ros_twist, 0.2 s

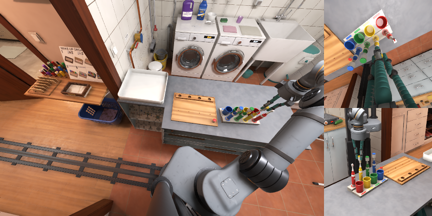R 671 -144 234, 0 0 -100, 65 -76 0, 25. Base. Camera -5 207 839, 41 29 -87, 57 -82 0

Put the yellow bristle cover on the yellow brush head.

twist: {linear: {x: -0.003, y: -0.002, z: -0.033}, angular: {x: 0.00, y: 0.00, z: 0.00}}
gripper: {position: 0.022}
cmd_vel: {linear: {x: 0.000, y: 0.000}, angular: {z: 0.00}}
